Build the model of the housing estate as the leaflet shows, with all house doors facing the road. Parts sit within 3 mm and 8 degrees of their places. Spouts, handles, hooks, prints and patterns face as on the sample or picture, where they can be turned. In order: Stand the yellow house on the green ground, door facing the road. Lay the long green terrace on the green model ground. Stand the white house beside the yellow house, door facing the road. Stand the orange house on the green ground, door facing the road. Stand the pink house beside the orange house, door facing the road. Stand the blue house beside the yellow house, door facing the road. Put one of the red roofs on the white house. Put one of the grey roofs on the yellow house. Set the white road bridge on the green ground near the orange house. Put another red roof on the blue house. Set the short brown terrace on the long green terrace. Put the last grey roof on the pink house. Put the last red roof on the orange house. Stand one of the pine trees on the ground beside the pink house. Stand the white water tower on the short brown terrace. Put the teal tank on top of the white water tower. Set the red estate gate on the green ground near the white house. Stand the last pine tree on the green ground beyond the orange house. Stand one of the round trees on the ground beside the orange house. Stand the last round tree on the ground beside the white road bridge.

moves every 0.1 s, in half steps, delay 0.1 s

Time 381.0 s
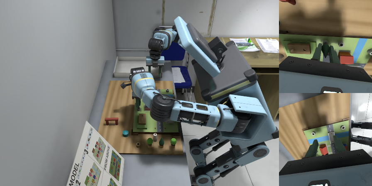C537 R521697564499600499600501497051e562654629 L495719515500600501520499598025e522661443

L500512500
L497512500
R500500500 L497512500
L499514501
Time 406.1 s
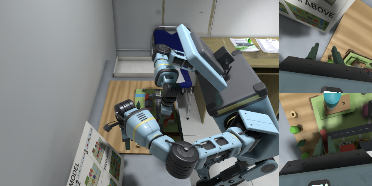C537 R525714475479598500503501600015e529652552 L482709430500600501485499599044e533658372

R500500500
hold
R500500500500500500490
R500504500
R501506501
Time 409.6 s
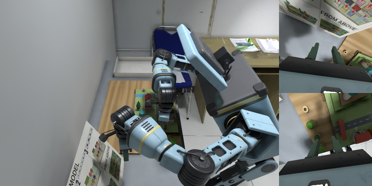C537 R525709455494600502515499599040e528652532 L481699408500600500485500599044e541655360

R502500469499506493500
R501500486
hold
hold
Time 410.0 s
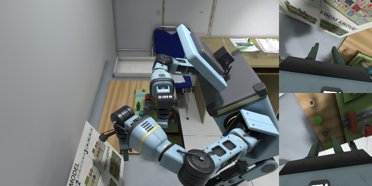C537 R525709447500600502520498598040e529654523 L481698408500600500485500599044e541655360

hold
hold
R499514501497502500500
R500534500
R500558500497500500500
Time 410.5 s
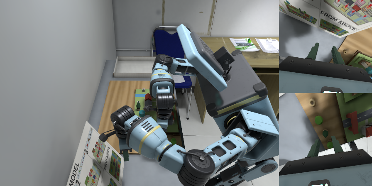C537 R525710447500600501520499598040e528655524 L481698408500600500485499599044e541655360

R500574500496498498500
R499564501
R500544500
R501522499
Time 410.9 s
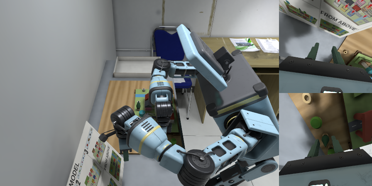C537 R525723447501600499520501598040e527663525 L481699408500600500485500599044e541655360

hold
hold
R500498500500500500481
hold
hold
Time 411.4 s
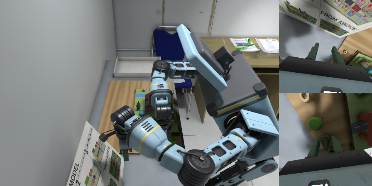C537 R525726447501600499520501598040e527664525 L481698408500600500485500599044e541655360

hold
hold
hold
hold
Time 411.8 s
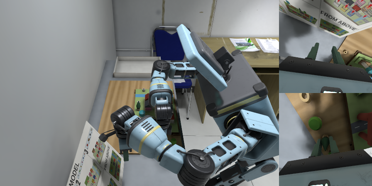C537 R525726447501600499520501598025e527664525 L481699408500600500485500599044e541655360

hold
R500482500500500500495
R499458501
R498432504e505460506
R498418510e506452513 Le500502500
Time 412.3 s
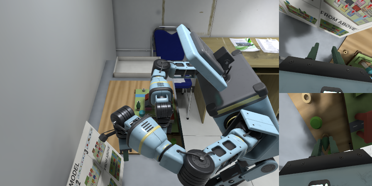C537 R525722447501600499520501598025e527662525 L481699408500600500485500599044e541655360

R496432531e504462534
R490460558e500478559
R483480583
R481496604
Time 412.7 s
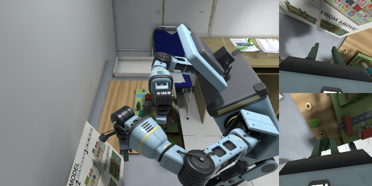C537 R524708454501600499520501598025e528654532 L481698408500600501485499599044e541655360

R480500612500500500500
R480500615
R479500614
R479500614e530506602
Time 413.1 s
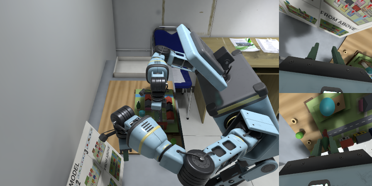C537 R519707478500600498520502598025e529655556 L481698408500600501485499599044e541655360

R479500614e539500600
R480500612501500501500e544504593
R480502612
R479500614
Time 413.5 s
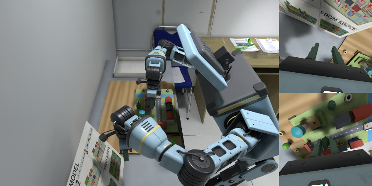C537 R515707503500600498520502598025e538656578 L481699408500600500485499599044e541655360

R479500614
R479500614
R479500614e559508562
R480500612501502501500
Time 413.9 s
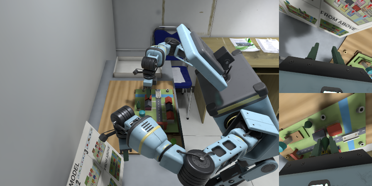C537 R510707528500600499520501598025e550660595 L481699408500600500485499599044e541655360

R479498611 L500500500
R481504607503500500500
R484520590
R487534569
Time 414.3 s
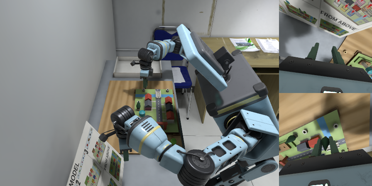C537 R505707553499600499520501598025e562663606 L481698408500600500485499599044e541655360

R491538541
R496532517e507508507
R498518504e506502503
Re501498501
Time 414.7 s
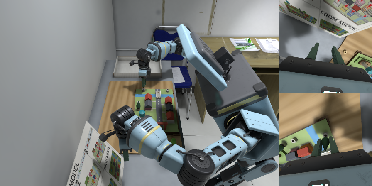C537 R503715563499600500520500598025e566667609 L481698408500600500485499599044e541655360

hold
hold
hold
R500504500497500500500
R501506501
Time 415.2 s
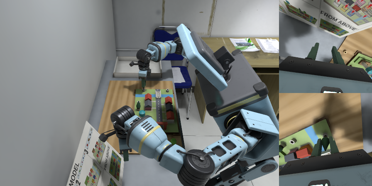C537 R503715563499600500520500598025e566666609 L481699408500600500485500599044e541655360

R501508501
R500510500
R499512499
R500512500
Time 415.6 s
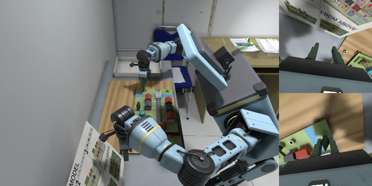C537 R503717563499600499520501598025e567667609 L481699408500600500485500599044e541655360

R500510500
R501512501
R501514501500500500500
R501516501
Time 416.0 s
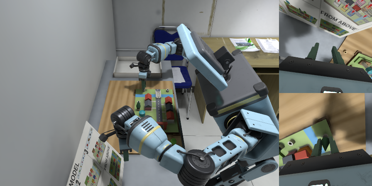C537 R503719563499600499520502598025e567668610 L481699408500600500485499599044e541655360

R501516501
R501514501
R501508501
R501502501
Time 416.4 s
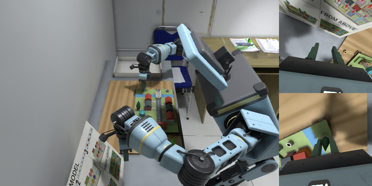C537 R503721563498600498520502598025e567669610 L481699408500600500485499599044e541655360

hold
hold
R501500501500500500510 L501500486
L499500472
R500500500 L499500466
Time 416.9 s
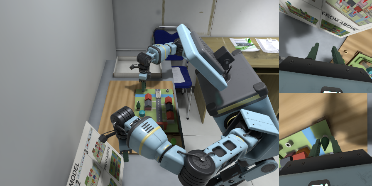C537 R504721563498600498520502598035e567669610 L481699406500600500485500599044e542655360

R499498499 L499500469
R499482499 L500500479
R500458500
R500430500
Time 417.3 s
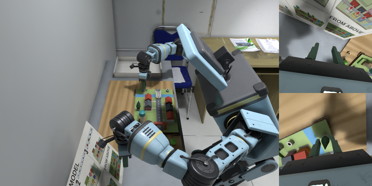C537 R503720563499600498520502598035e567668610 L481699400500600500485499599044e544656357

R500414497500500500509e496464493
R501420486
R501438472
R503466443501500499500
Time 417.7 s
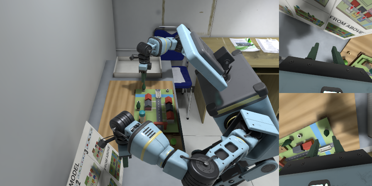C537 R504702561498600498520502598044e566662608 L481699400500600500485500599044e544656357

R503490417
R504500397
R505502390e446486452
R507500386e445482445
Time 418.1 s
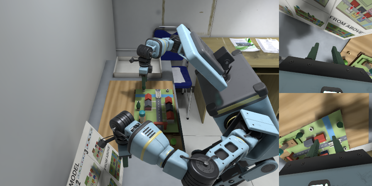C537 R505699542499600499520501598044e557659601 L481699400500600500485500599044e544656357

R507500386e442478433
R506500387
R506500387
R506500387
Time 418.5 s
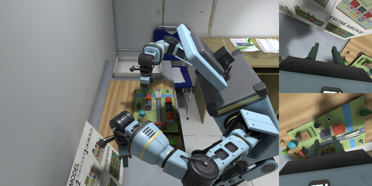C537 R506699520499600499520501598044e544655587 L481699400500600500485500599044e544656357

R506500387
R507500386e459484405
R506500387e467484403
R506500387e472488401 L500500500
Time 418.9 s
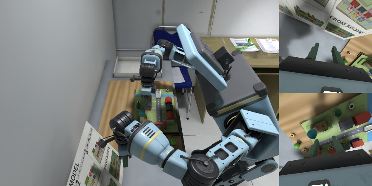C537 R508699492500600499520501598044e534652568 L481699400500600500485500599044e544656357

R506500387
R506508387501500501500
R504518388
R504540394
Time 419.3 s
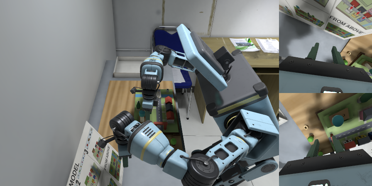C537 R509700467499600500520500598044e529651545 L481699400500600500485500599044e544656357

R503556408
R503554435
R502538460
R501520483
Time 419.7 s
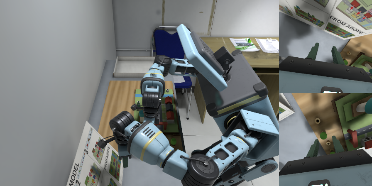C537 R510711449499600500520500598044e528656525 L481699400500600500485500599044e544656357

hold
R499500501
hold
R500502500
R500510500
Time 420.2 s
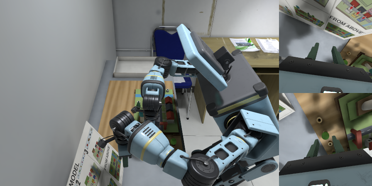C537 R510712448499600500520501598044e528658523 L481699400500600500485500599044e544656357

R500520500
R500536500
R500548500499500501500
R500542500
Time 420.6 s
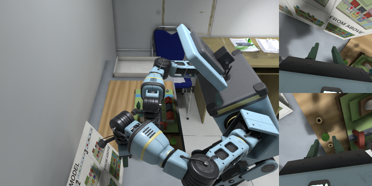C537 R510717448499600500520501598044e527660523 L481699400500600500485500599044e544656357

R499528501e499506499
R500514500
hold
R500500500
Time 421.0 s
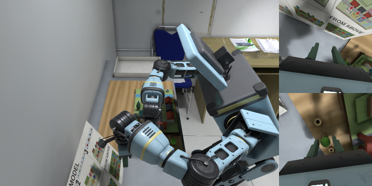C537 R510723448499600499520501598044e527663524 L481699400500600500485500599044e544656357

R500498500500500500481
hold
R500500500
hold
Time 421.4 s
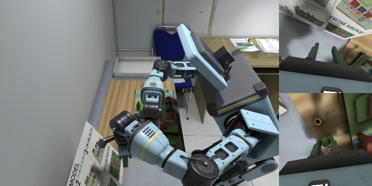C537 R510723448498600499520501598029e527663524 L481699400500600500485500599044e544656357

hold
R500500500500500500495
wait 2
R500482500
R500458500
R498430504
R497410508
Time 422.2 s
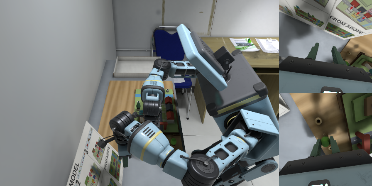C537 R510720448498600499520501598029e527660524 L481699400500600500485500599044e544656357

R494402527
R492406548
R488428573
R484454593
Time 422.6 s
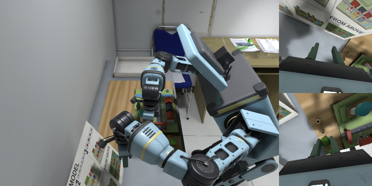C537 R509701452498600499520502598029e529650529 L481699400500600500485500599044e544656357

R482478602
R481492604e508498592
R481500604e513500588
R482500605501500499500
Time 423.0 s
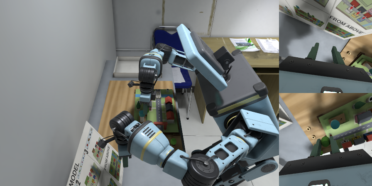C537 R505692475498600499520502598029e530648549 L481699400500600500485500599044e544656357

R482500605
R482502605
R482504605
R481510604
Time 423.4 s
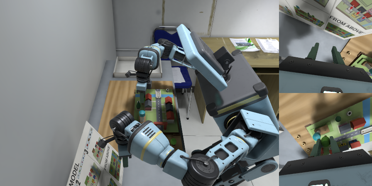C537 R501692498498600499520501598029e534650568 L481699400500600500485500599044e544656357

R481530601501500499500e532518568
R482552597
R486572580
R489578559
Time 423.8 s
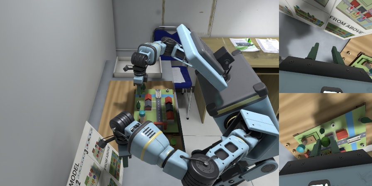C537 R497699521499600499520501598029e541655584 L481699400500600500485500599044e544656357

R493562534
R498538513
R500518503
hold
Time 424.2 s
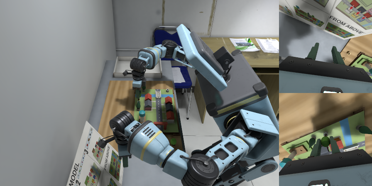C537 R495712529499600500520501598029e544663590 L481699400500600500485500599044e544656357

hold
hold
R500502500
R500504500499500501500
R500508503
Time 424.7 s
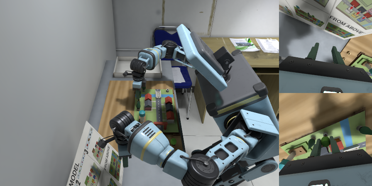C537 R495713529499600500520501598029e544663590 L481699400500600500485500599044e544656357

R500510503
R500510500
R500510500
R500510500
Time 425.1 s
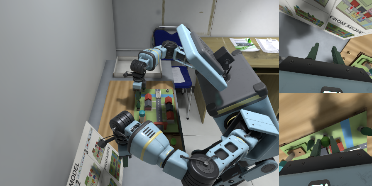C537 R495715530498600499520501598029e545664590 L481699400500600500485500599044e544656357

R500512500
R500514500
R500514500
R501514501
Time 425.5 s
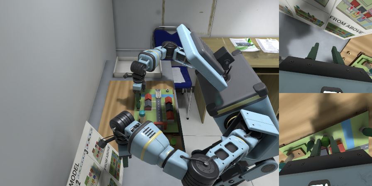C537 R495717529498600499520501598029e544665590 L481699400500600500485500599044e544656357

R501514501
R500512500
R500504500
hold
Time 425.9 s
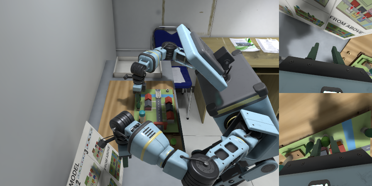C537 R495719529498600499520502598029e544666591 L481699400500600500485500599044e544656357

hold
R501500501500500500510
hold
hold
hold
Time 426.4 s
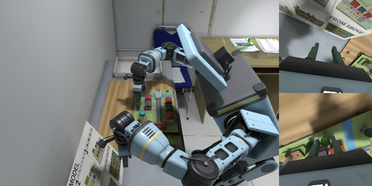C537 R495719530498600499520501598039e545666591 L481699400500600500485500599044e544656357

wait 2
R499490499
R500472500
R500454500e500474497
R500444500e502468496 Le500498500
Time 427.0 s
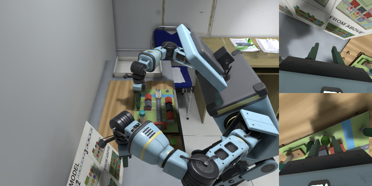C537 R495717530498600499520501598039e545665590 L481699400500600500485500599044e544656357

R503452492500500500505
R511478482
R523494460500500497500
R536500432500500494500
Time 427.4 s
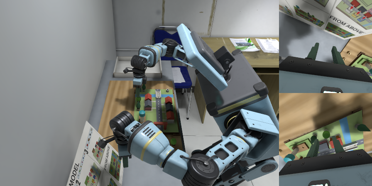C537 R496707528498600499520501598044e544660589 L481699400500600500485500599044e544656357

R545500413499500493500
R552500402498500491500e469488447
R556500398498500491500
R557500397498500491500
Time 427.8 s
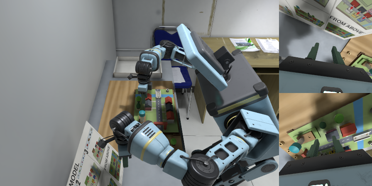C537 R504707513502600498520501598044e538659580 L481699400500600500485500599044e544656357

R558500394498500491500
R556500395498500491500
R555500396498500491500e476490420
R556500398498500491500
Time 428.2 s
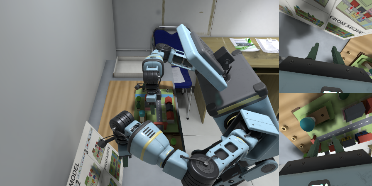C537 R517707490509600497520501598044e531658564 L481698400500600500485500599044e544656357

R557500397498500491500
R556500395496500493500
R553504401497500494500
R551508408499500493500
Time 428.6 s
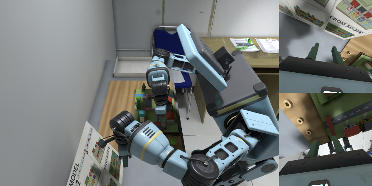C537 R529707467515599496520501598044e527657544 L481699400500600500485500599044e544656357

R540516426497500494500
R528524450497498494500e502508455
R513522475e501508477
R505510490
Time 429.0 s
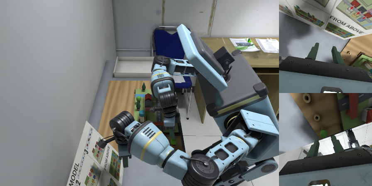C537 R540710448521598495520501598044e527658528 L481699400500600500485500599044e544656357

hold
hold
hold
R499510501
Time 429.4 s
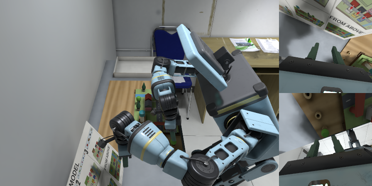C537 R541712447521598495520501598044e527659527 L481699400500600500485500599044e544656357

R499522501499500501500
R500538500
R500548500499500501500
R500542500
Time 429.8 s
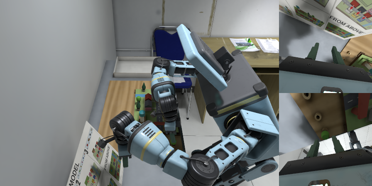C537 R540716447520598494520502598044e527662527 L481699400500600500485500599044e544656357

R499526499499500501500
R500512500
hold
hold
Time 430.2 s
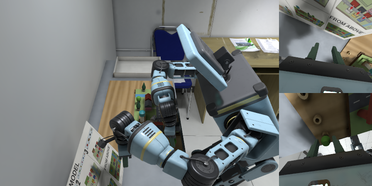C537 R540723447520598493520503598044e526665528 L481699400500600500485500599044e544656357

R500500500500500500481
hold
hold
hold
